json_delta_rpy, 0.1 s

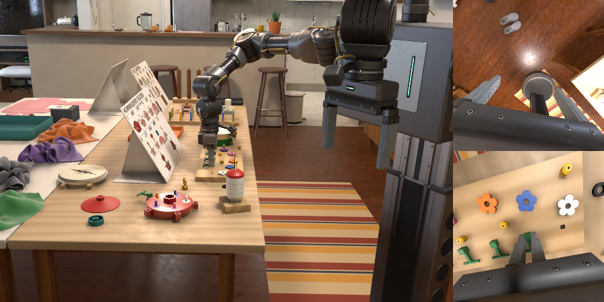R 306 -589 36, -5 3 -100, 55 83 0, 12. L 544 295 370, 0 0 -100, 0 -100 0, 110. Base. Camera 1104 793 597, -50 -81 -31, -85 52 2

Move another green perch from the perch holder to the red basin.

{"right": {"position": {"x": -0.4, "y": 0.2, "z": 6.9}, "grip": 0.00}}
